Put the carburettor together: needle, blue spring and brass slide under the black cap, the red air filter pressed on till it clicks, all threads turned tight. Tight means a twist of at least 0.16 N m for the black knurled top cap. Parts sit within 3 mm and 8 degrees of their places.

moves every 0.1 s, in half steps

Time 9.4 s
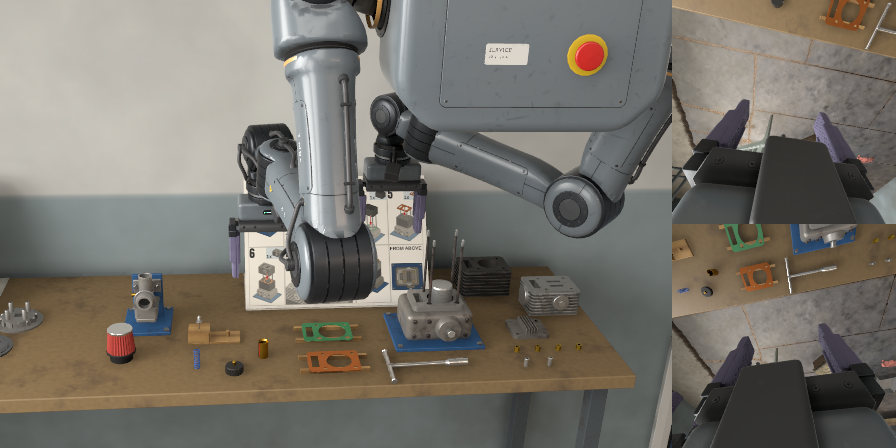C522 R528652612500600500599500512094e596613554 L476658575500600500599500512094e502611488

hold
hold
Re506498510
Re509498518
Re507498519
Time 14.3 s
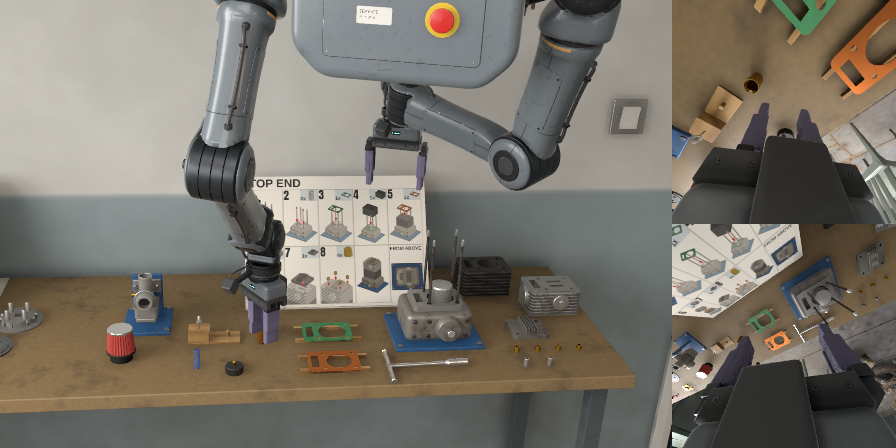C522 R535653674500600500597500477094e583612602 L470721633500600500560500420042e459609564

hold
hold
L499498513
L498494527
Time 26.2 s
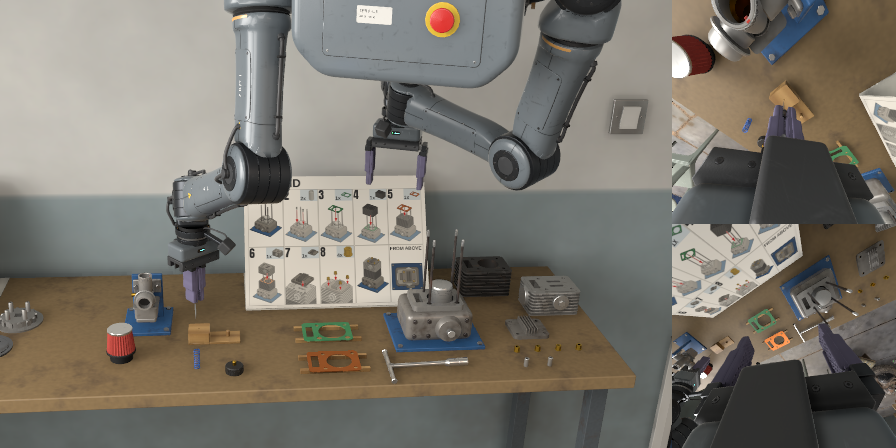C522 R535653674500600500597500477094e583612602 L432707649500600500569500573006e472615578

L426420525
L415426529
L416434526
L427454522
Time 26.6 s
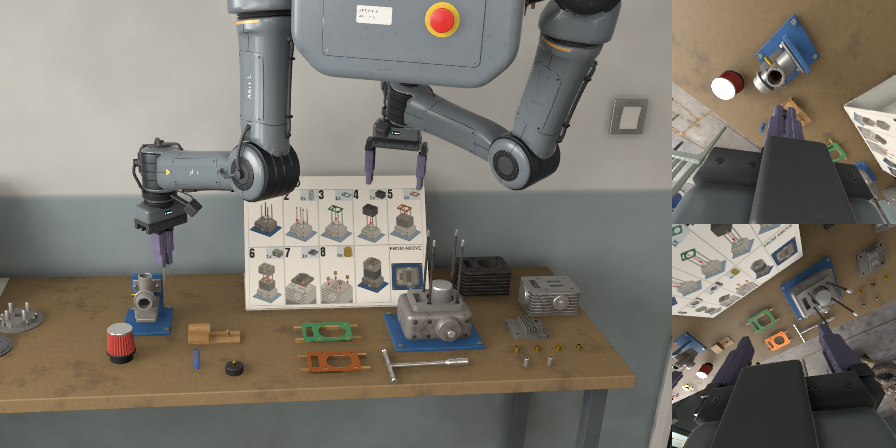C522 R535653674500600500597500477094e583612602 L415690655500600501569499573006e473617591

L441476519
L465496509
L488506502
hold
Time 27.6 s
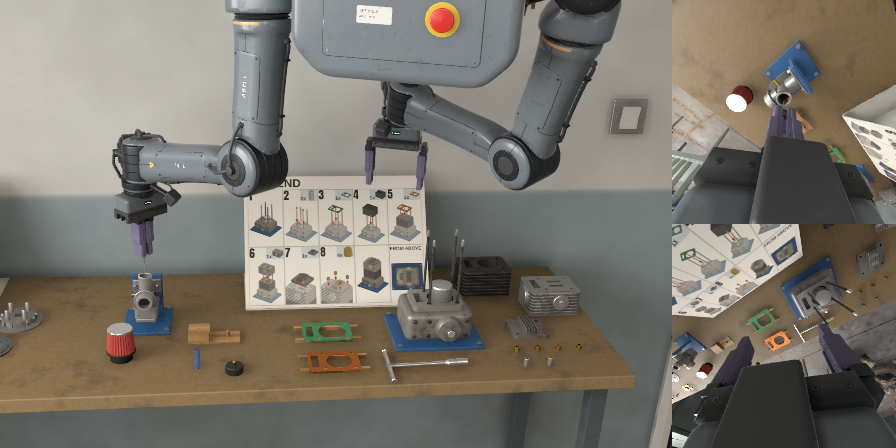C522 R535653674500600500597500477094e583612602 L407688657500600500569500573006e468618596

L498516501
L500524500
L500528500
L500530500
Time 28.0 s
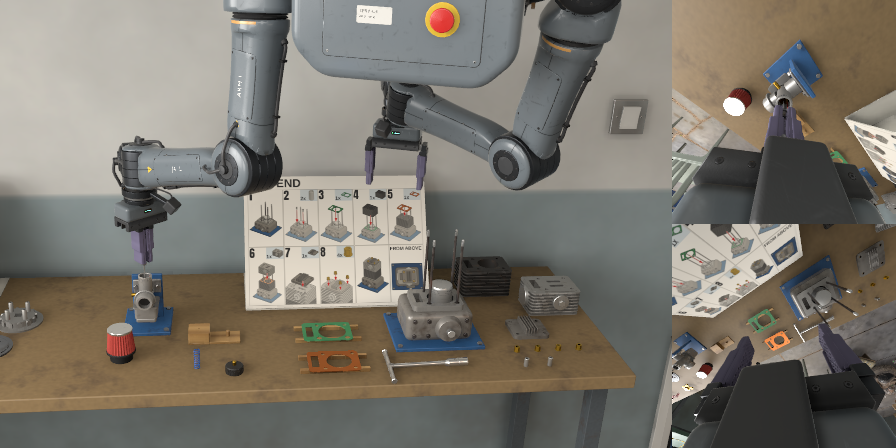C522 R535653674500600500597500477094e583612602 L406693657500600500569500573006e465618595

L501528502
L500526500
L500520500
L500514500
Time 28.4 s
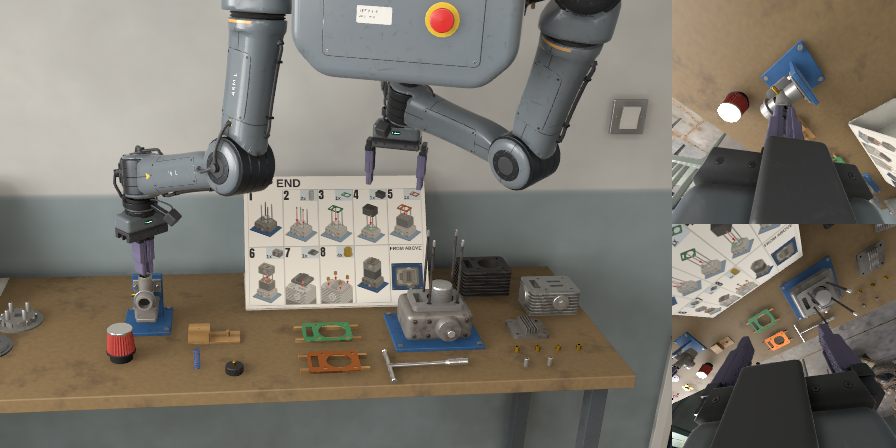C522 R535653674500600500597500477094e583612602 L406699657500600500569500573006e463617594

hold
L500502500
hold
hold
L500500500500500500514
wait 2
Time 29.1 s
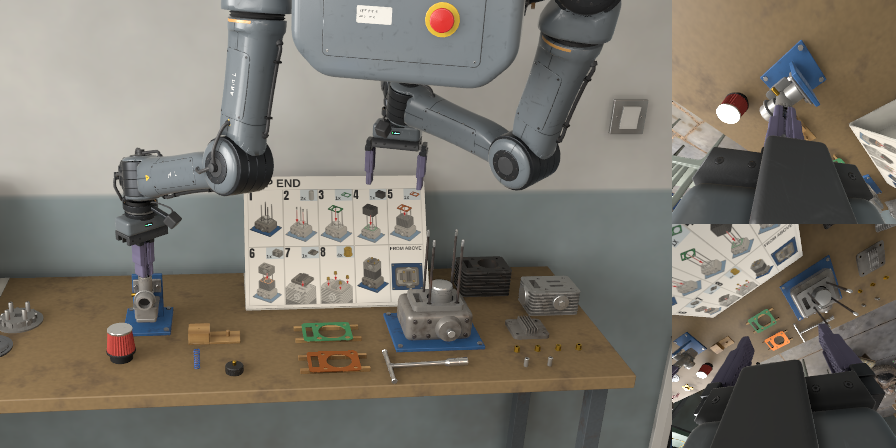C522 R535653674500600500597500477094e583612602 L406700657500600500569500573006e462617594

hold
hold
hold
hold
hold
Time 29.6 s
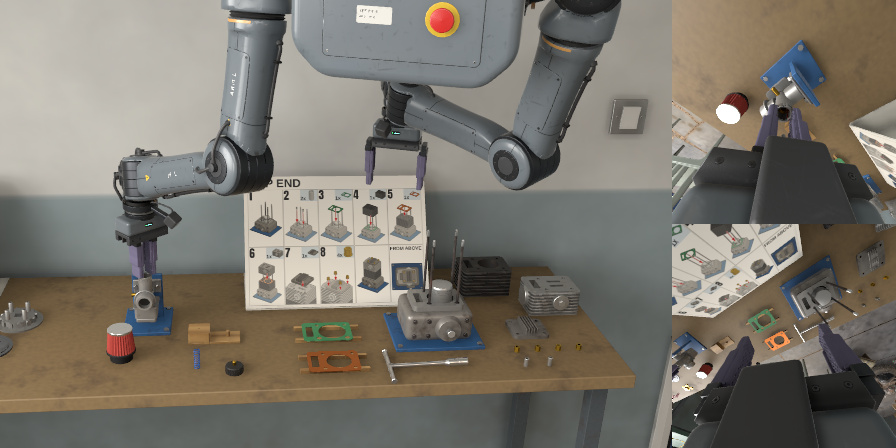C522 R535653674500600500597500477094e583612602 L406700657500600500569500573020e462617594

L505490496500500500512
L512484487
L532500462
L551520439e534496438
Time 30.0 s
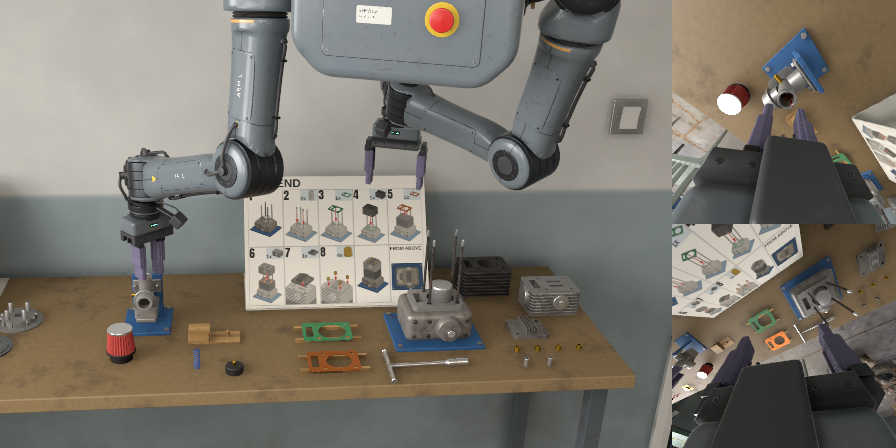C522 R535652674500600500597500477094e583612602 L412699652500600500568500573032e467617591

L562534427
L560538427
L560540429
L560542429
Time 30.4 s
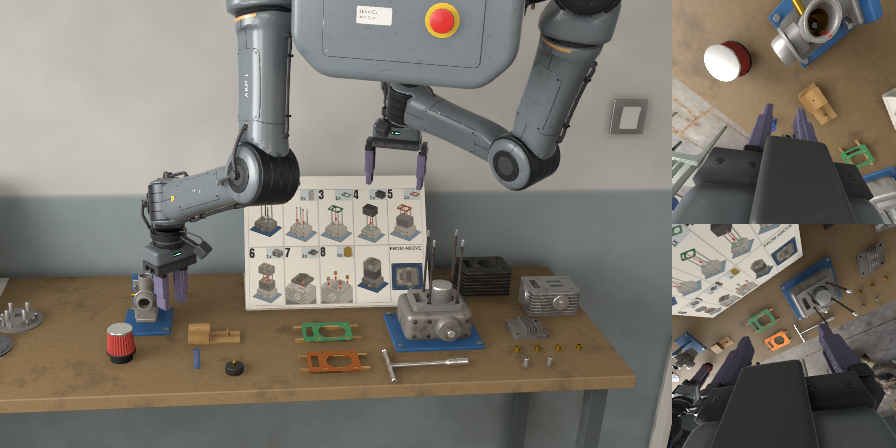C522 R535652674500600500597500477094e583612602 L425708636500600500569500573032e474614574

L559546432
L554546436e498476441
L544542448e489480455
L530534461
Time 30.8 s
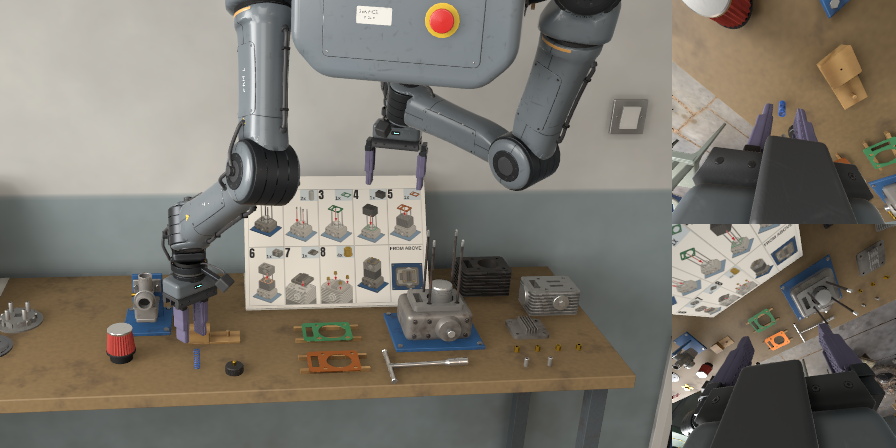C522 R535653673500600500597500477094e583612602 L436718623500600500568500573032e475609562

L519522482500500500500
L508512493
hold
L500502500
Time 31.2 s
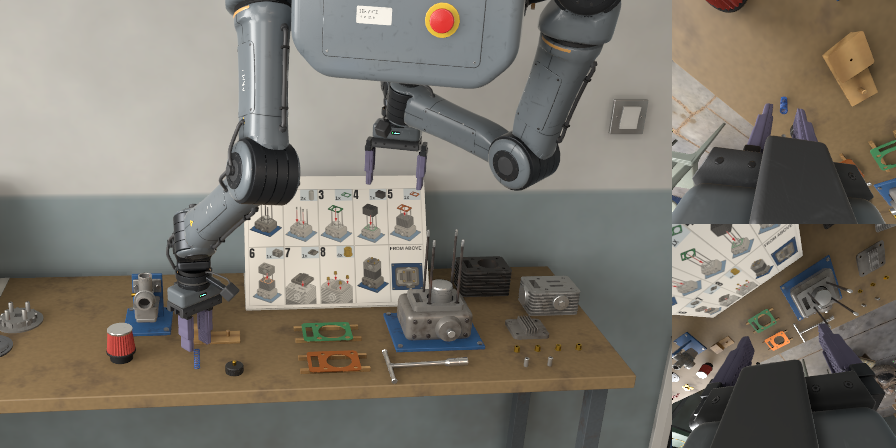C522 R535653674500600500597500477094e583612602 L438720621500600500568500573032e475609561

hold
hold
hold
L502512499
L502522499500500500468
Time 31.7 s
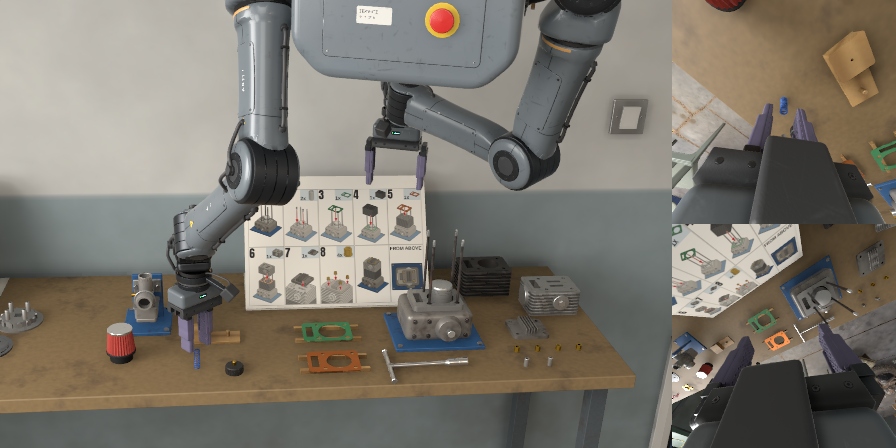C522 R535653674500600500597500477094e583612602 L438721621500600500568500573032e475609562

L500520500
L498514501
L500508500
hold
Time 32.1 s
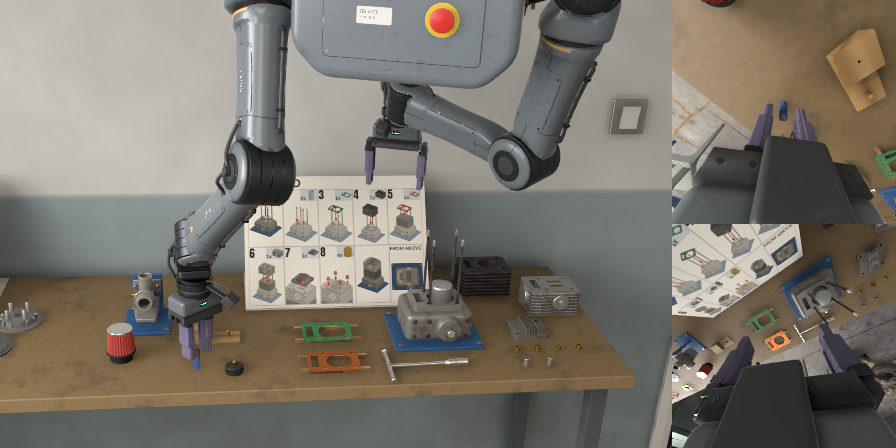C522 R535653674500600500597500477094e583612602 L438725621500600500568500573025e474610564

hold
hold
hold
hold
L495486504
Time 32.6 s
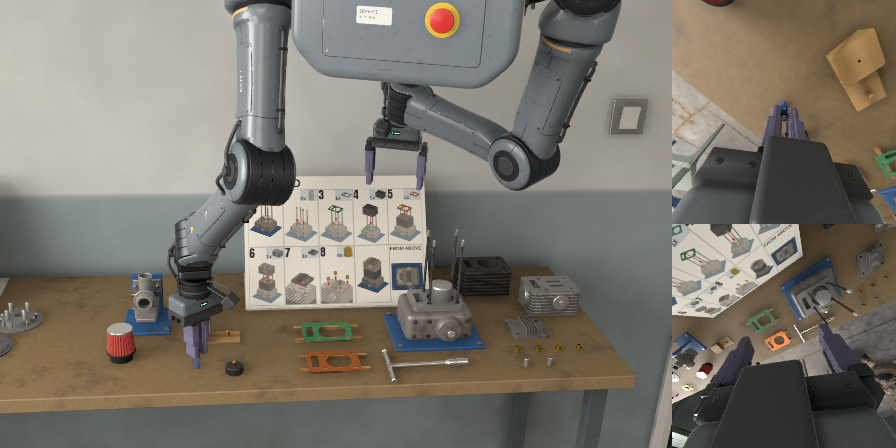C522 R535653674500600500597500477094e583612602 L438725621500600500569500573011e474610564

L486468514
L470448533
L455434554
L444426565
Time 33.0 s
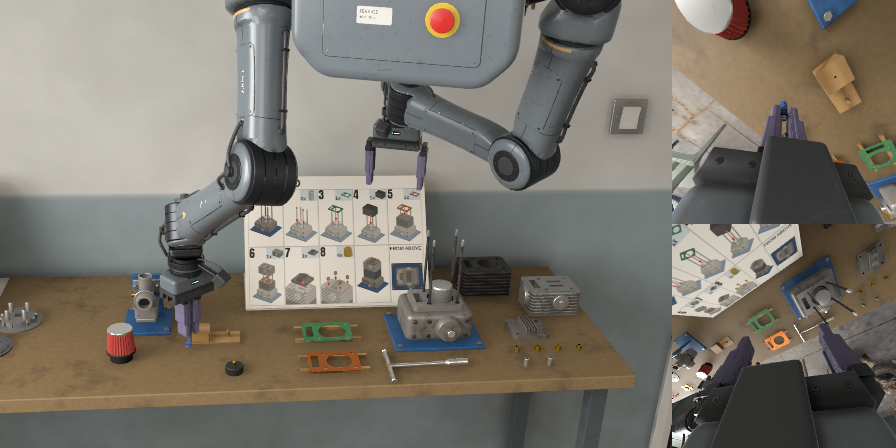C522 R535653673500600500597500477094e583612602 L432714628500600500569500573011e474611565

L443424567
L441424568
L440428571
L438434571
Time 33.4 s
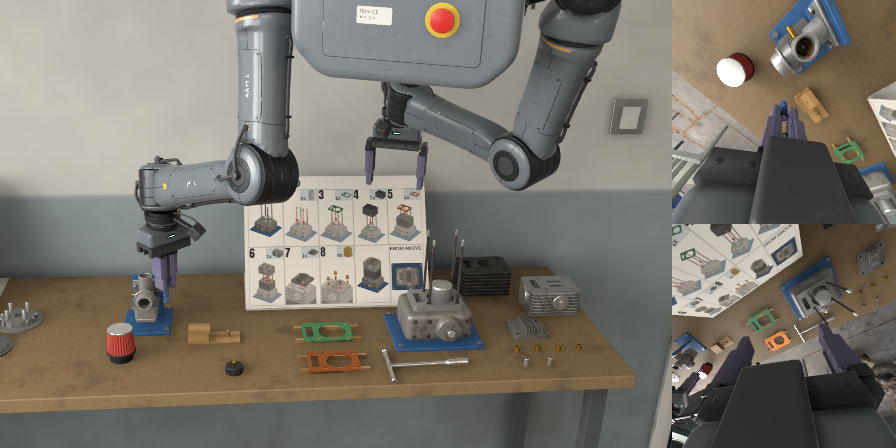C522 R535653674500600500597500477094e583612602 L419697643500600500569500573011e473616580

L440444571
L450470558
L461494543
L479508523
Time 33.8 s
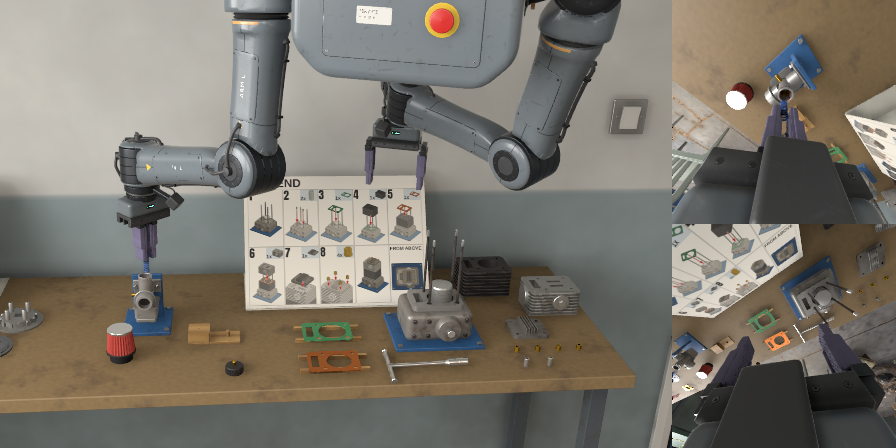C522 R535652674500600500597500477094e583612602 L407690656500600500568500573011e466618595

L493510509
hold
hold
L500500500
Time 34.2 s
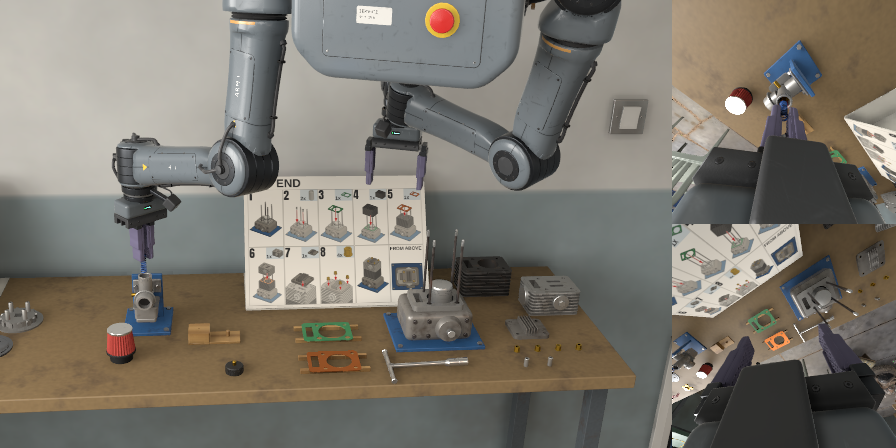C522 R535653674500600500597500477094e583612602 L406691657500600500569500573011e464618595

hold
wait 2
L502504499
L504508499
L502514499502500499500
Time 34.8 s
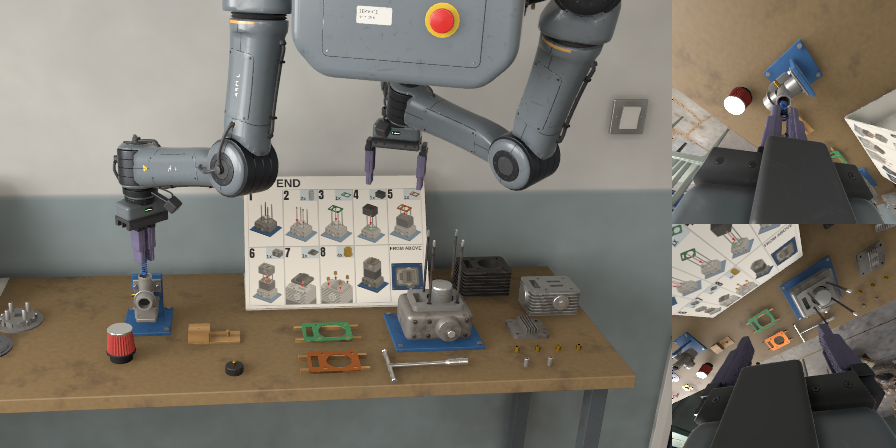C522 R535653674500600500597500477094e583612602 L407692657500600500568500573011e464618594

L500518500
L500520500
L500520500
L500518500
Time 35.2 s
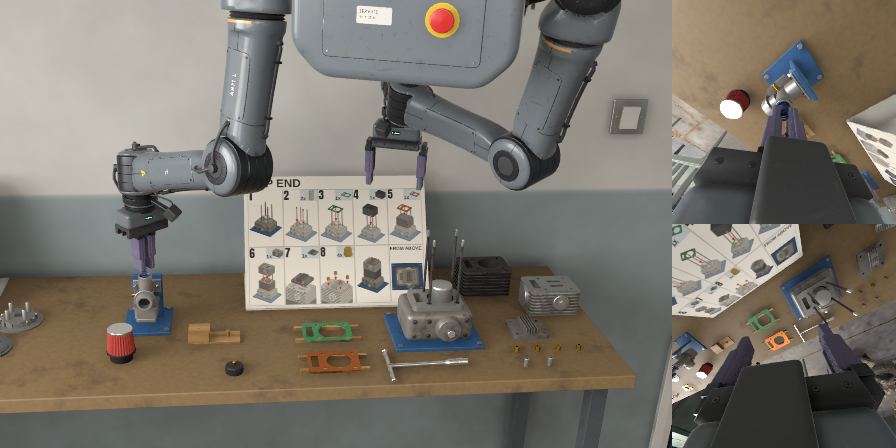C522 R535653674500600500597500477094e583612602 L407697657500600501568499573011e462617593

L500518500
L500516500
L500514500
L500508500
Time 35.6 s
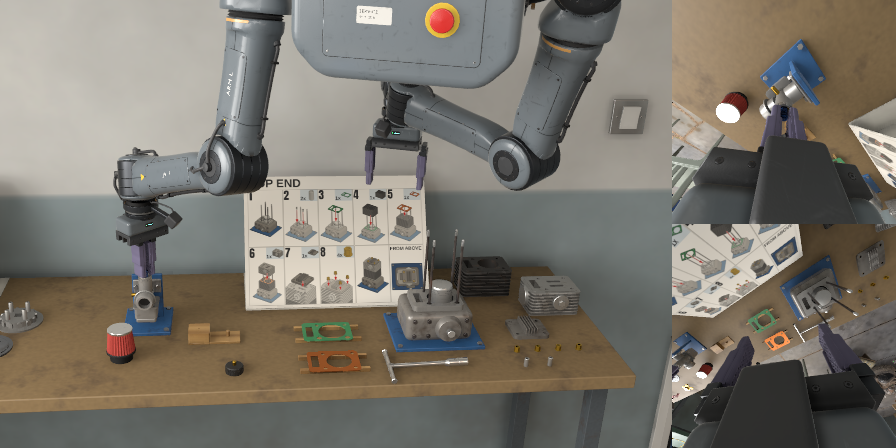C522 R535653674500600500597500477094e583612602 L407700657500600501568499573011e460617593

hold
hold
L500500500500500500513
hold
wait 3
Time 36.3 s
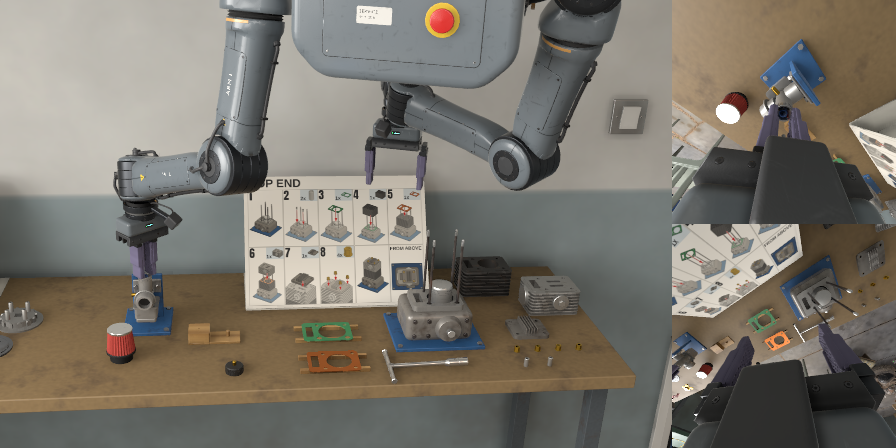C522 R535653674500600500597500477094e583612602 L407700657500600501568499573024e460617593

hold
hold
hold
Le486498497
Le467494492
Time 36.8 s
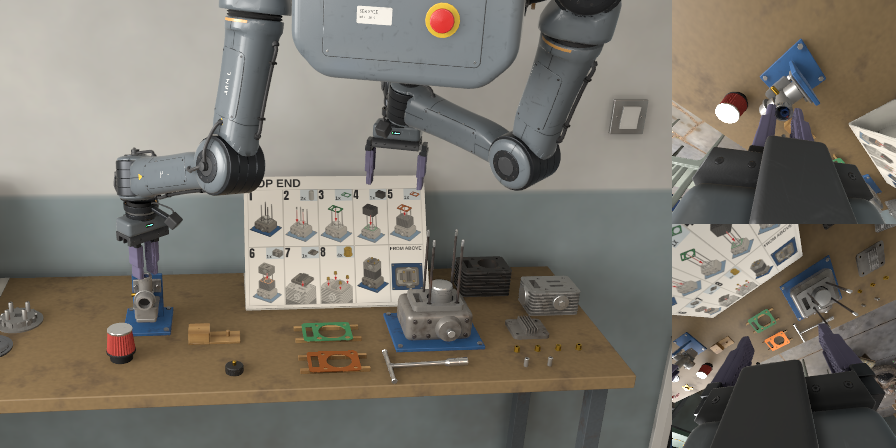C522 R535653674500600500597500477094e583612602 L407700657500600501568499573024e459617592

Le455490490
Le449488490
L501500502e443484490
Le439482492
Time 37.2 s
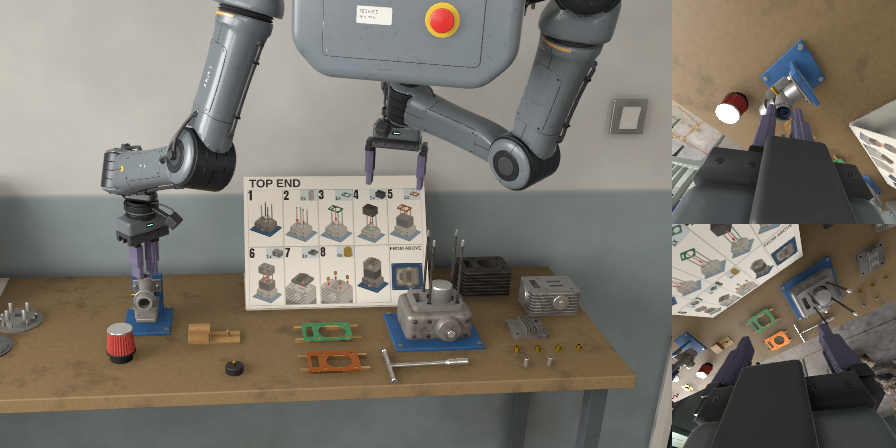C522 R535653674500600500597500477094e583612602 L407700657500600501569500573024e448614589

Le437478492
Le436474495
Le434468496
Le432464501
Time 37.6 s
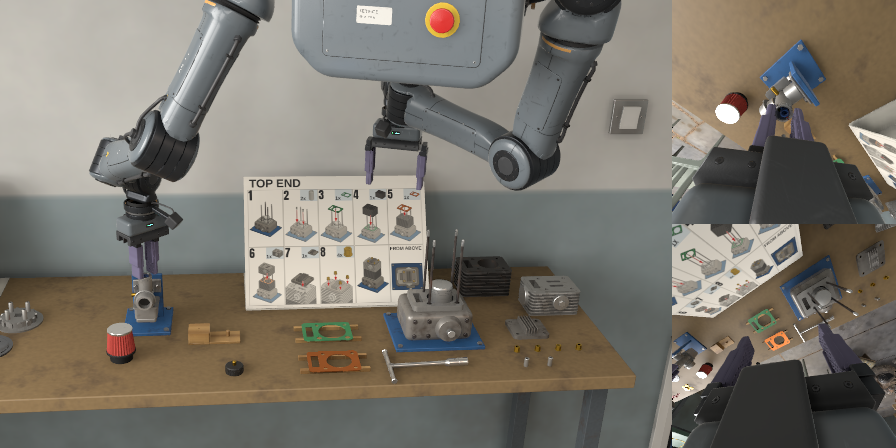C522 R535652674500600500597500477094e583612602 L407700657500600501568500573024e433608588

L500498500499500498530e433462505
L505492496499492498500e452470499
L511484489500480500500e484488487
L534496472500460500500e525510465
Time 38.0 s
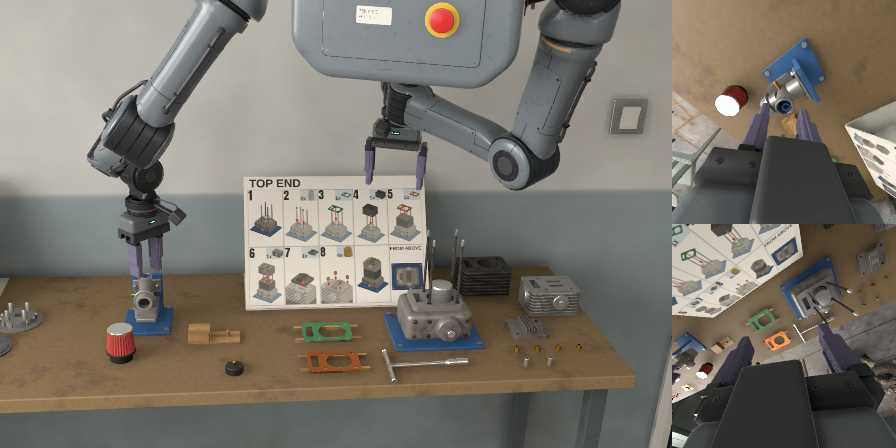C522 R535653674500600500597500477094e583612602 L409698656500600500560500580047e423602586

L561518453499442498500
L577532440500430500500
L581536438500426500500
L580540436500424500500
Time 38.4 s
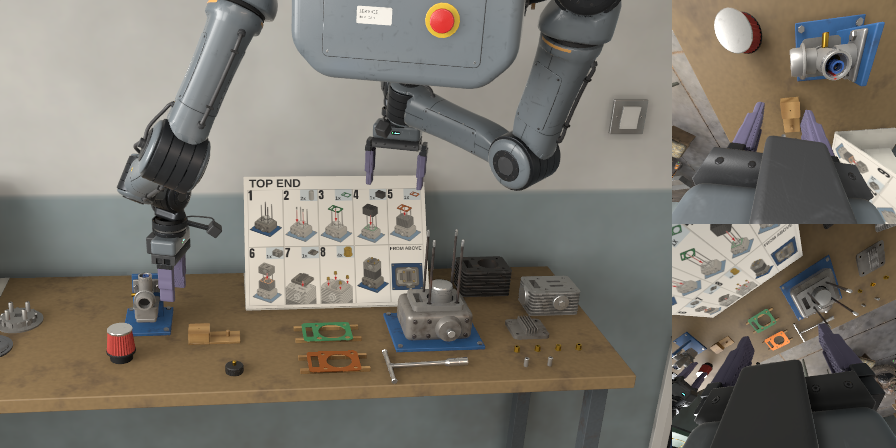C522 R535653674500600500597500477094e583612602 L424704644501600500517500599054e440607573

L579542437500424500500
L579544437500424500500
L579544439501424502500e575492449
L577546440501426502500e569490458
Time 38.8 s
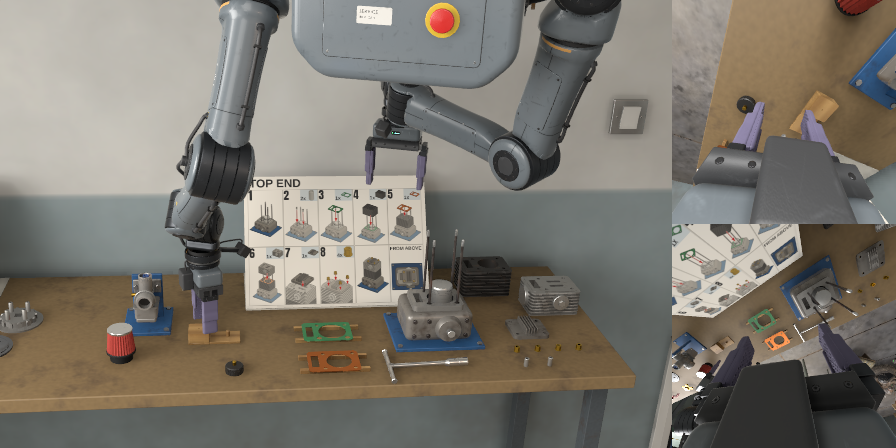C522 R535653674500600500597500477094e583612602 L444715629500600500452500588054e459607560

L574546441500428500500e574490469
L564542449500438500500
L549538461501450502500e546496493
L528526478501468502500e516498498
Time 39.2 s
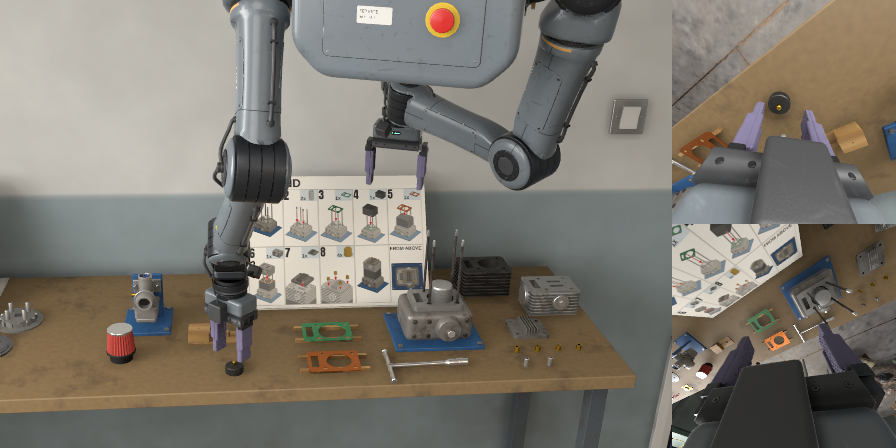C522 R535653674500600500597500477094e583612602 L457724619500600500419500558054e473606556

L512514491500484500500e496500500
L501506497e492502501
L500502500
hold
L501500502500500500500
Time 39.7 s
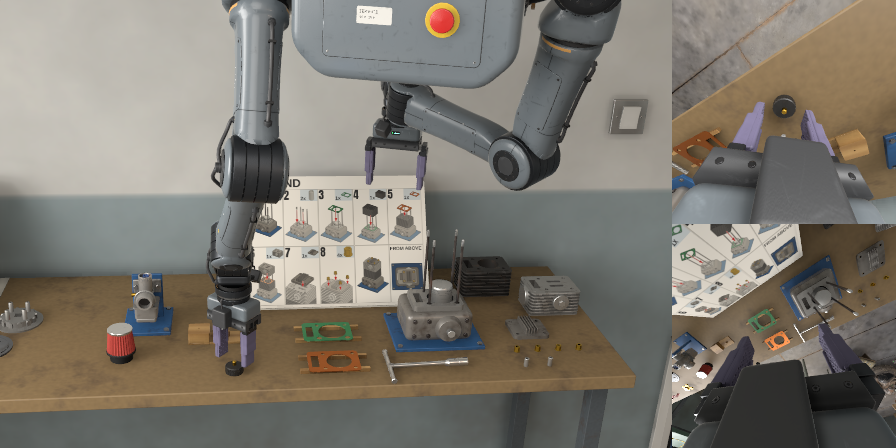C522 R535653674500600500597500477094e583612602 L457725618500600500416500555054e472606556

hold
L500500500
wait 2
L500508500
L497518499
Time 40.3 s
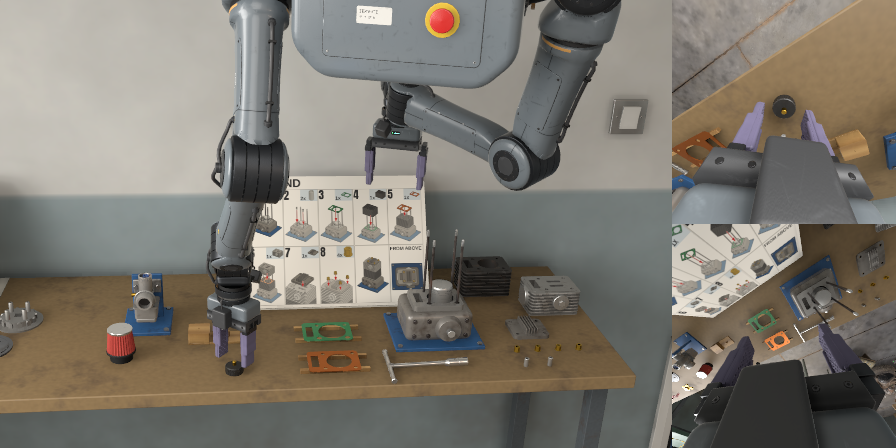C522 R535653674500600500597500477094e583612602 L457726618500600500416500555054e472606557

L497524499
L500526500500500500460
L502518499500500500460
L500508500500500500460
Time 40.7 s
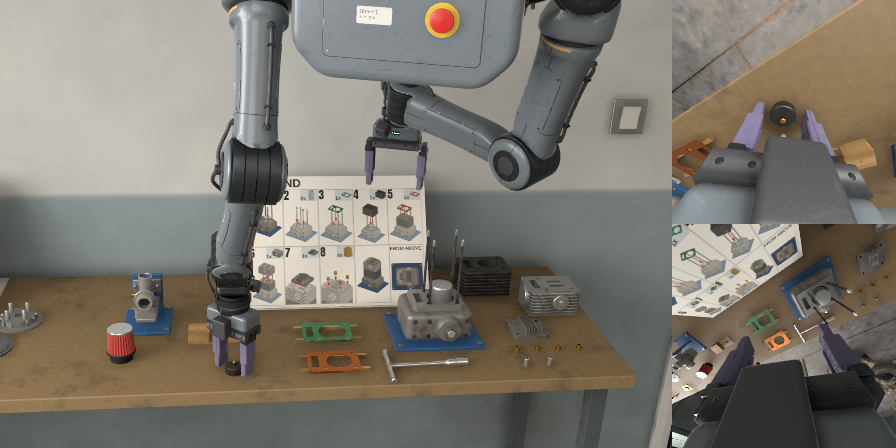C522 R535653674500600500597500477094e583612602 L457731618500600500416500555054e472608560

L499504498
L500502500500500500460
L501500502500500500463
hold
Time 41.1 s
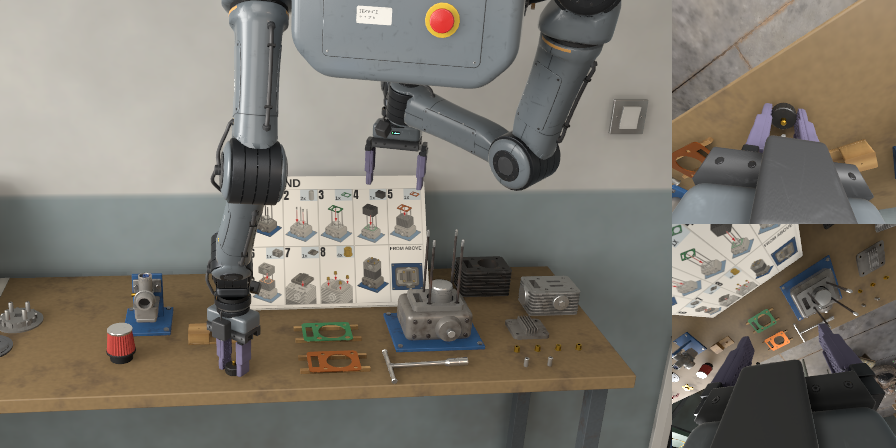C522 R535653674500600500597500477094e583612602 L457732618500600500416500555034e472608560

hold
hold
L495486504
L484470513500498500500
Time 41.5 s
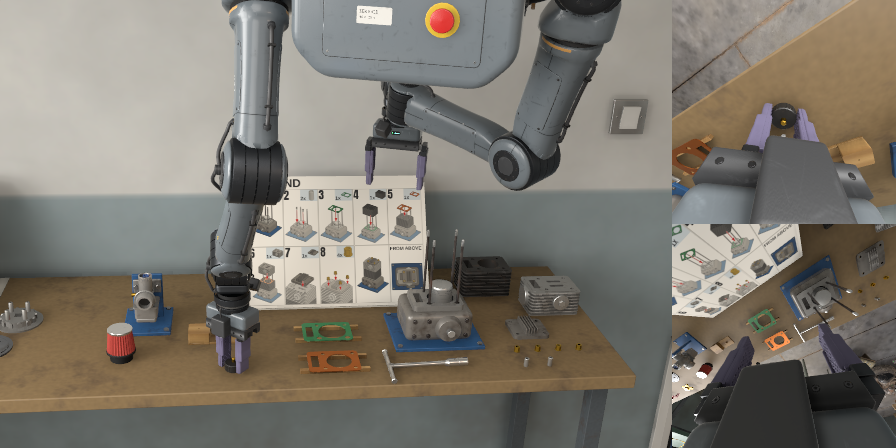C522 R535653674500600500597500477094e583612602 L456729619500600500416500554034e472608560

L460454529e490498495
L439444547500496500500e485504506
L426436559500496500500e488510520
L425436561500496500500
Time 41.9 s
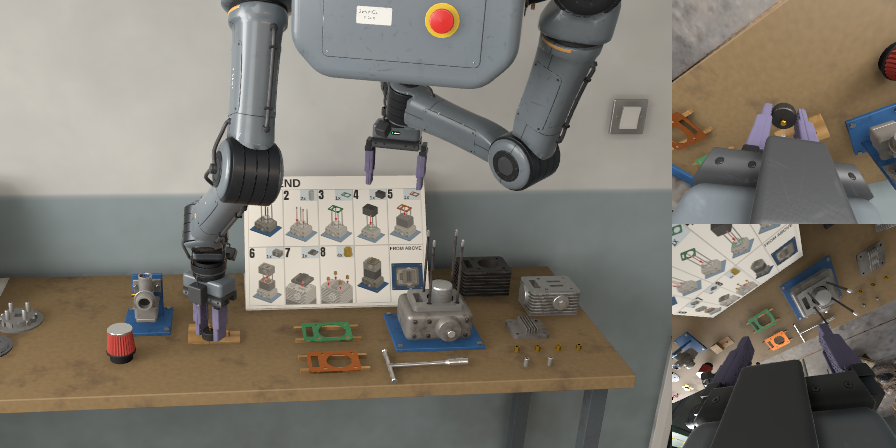C522 R535652674500600500597500477094e583612602 L442716629500600500415500552034e470609561

L423438560500496500500
L421438561500496500500
L420440564498496501500
L422444565498496501500
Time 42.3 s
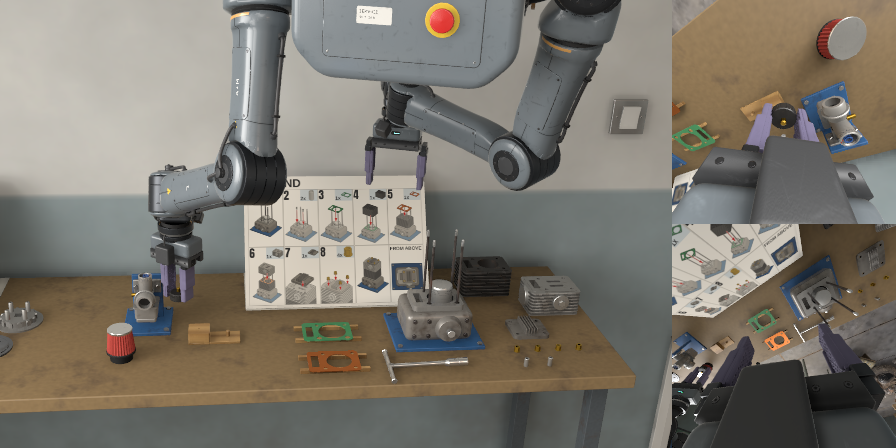C522 R535653674500600500597500477094e583612602 L424703643500600500413500549034e469614573

L420450565500496500500e476520582
L421458561500496500500
L432480552500496500500
L453502540
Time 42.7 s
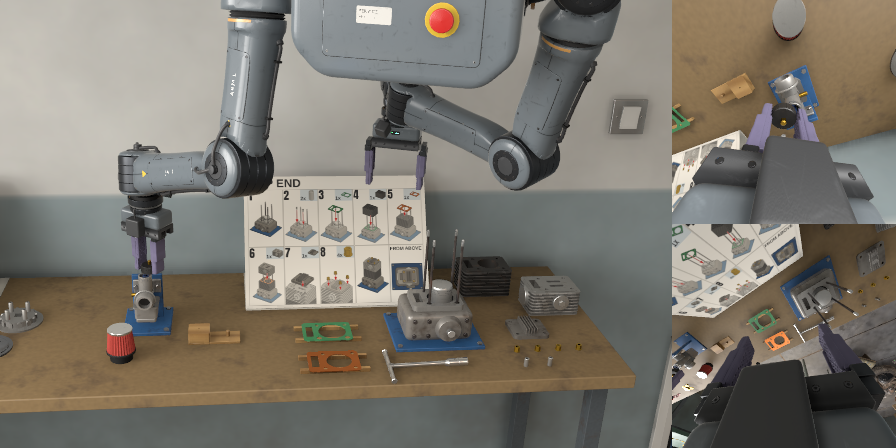C522 R535652674500600500597500477094e583612602 L409696656501600500412500547034e463617590

L475510518
L491510505
hold
L500502500
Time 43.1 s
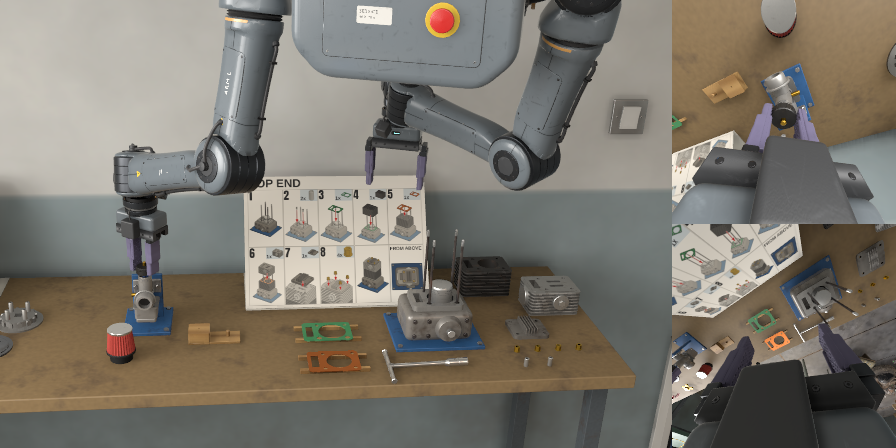C522 R535653674500600500597500477094e583612602 L407698657500600500412500547034e459617593

hold
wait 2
L500502500
L498504501
L498506501
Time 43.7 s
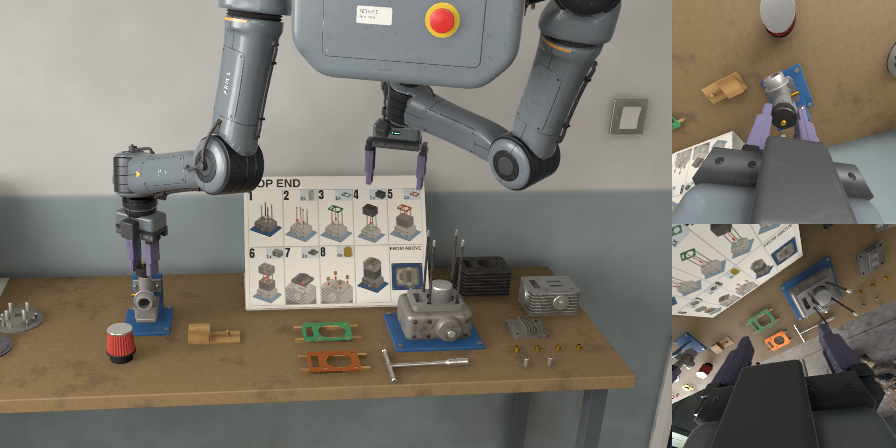C522 R535653674500600500597500477094e583612602 L406699657500600500412500547034e458617593

L500508500
L500510500
L500510500
L500510500500498500500
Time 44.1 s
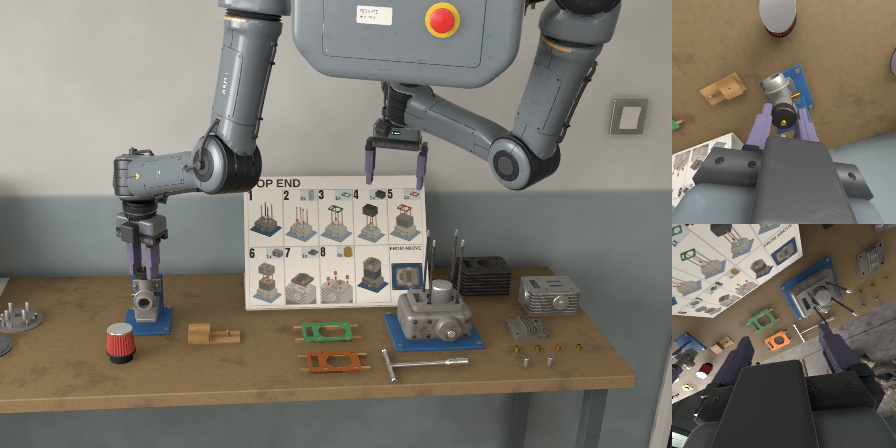C522 R535653674500600500597500477094e583612602 L407701657501600500412501547034e458617593

L500508500
L498504501
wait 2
L498504501501546502500e466494490
L498504501501592502500
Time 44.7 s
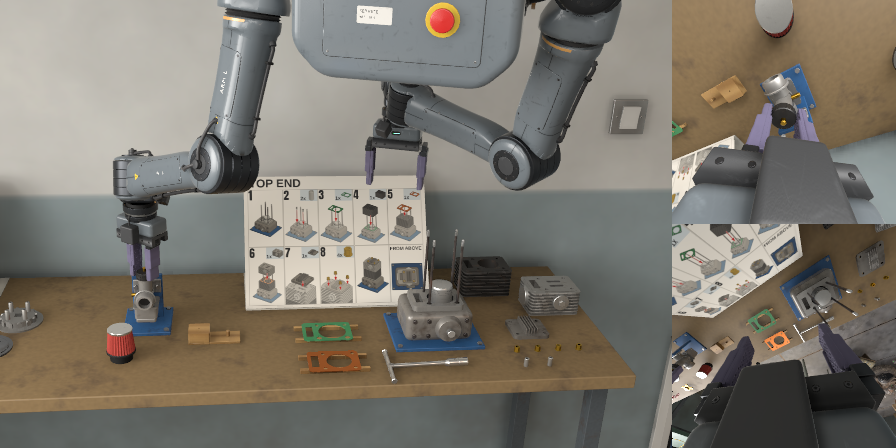C522 R535653673500600500597500477094e583612602 L407701657500600500419500558034e455616592

L498504501501608502500
L498504501501610502500e426476486
L498504501500610500500
L498504501500608500500
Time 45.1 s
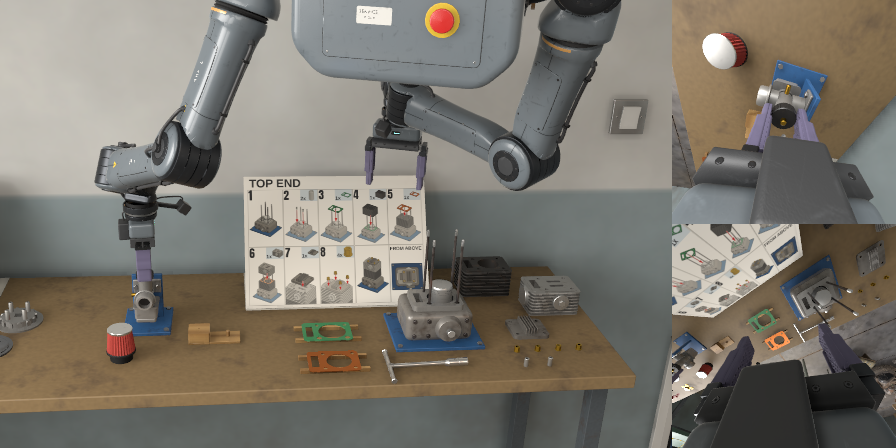C522 R535653673500600500597500477094e583612602 L406701657500600500489501599034e440611589

L498504501501608502500
L498504501501610502500
L498504501500610500500
L498504501500608500500
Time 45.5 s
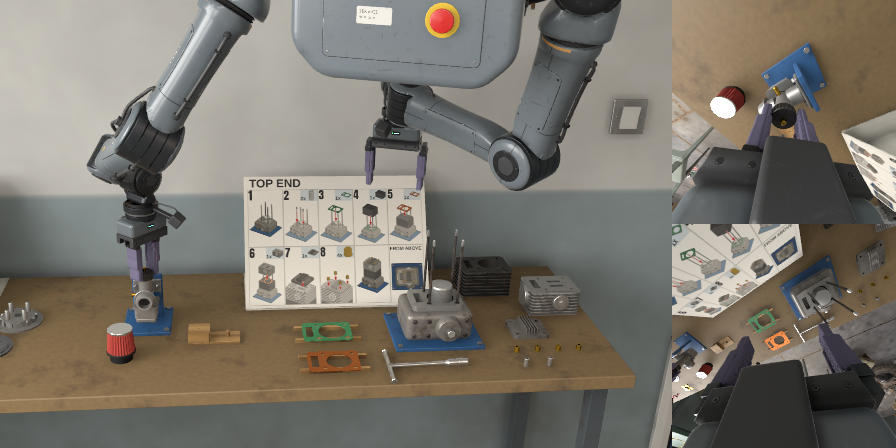C522 R535653673500600500597500477094e583612602 L407701657500600500566500575034e425604589

L498504501502608499500
L498504501500610500500
L498502501501610502500
L497502499501608502500
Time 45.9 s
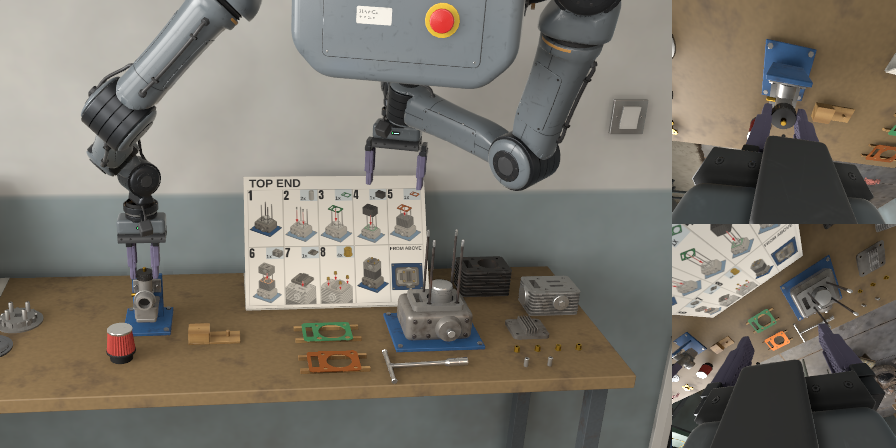C522 R535653674500600500597500477094e583612602 L407701657500600500600500501034e414595592

L497502499500608500500
L497502499500610500500
L497502499501610502500
L497502499501608502500
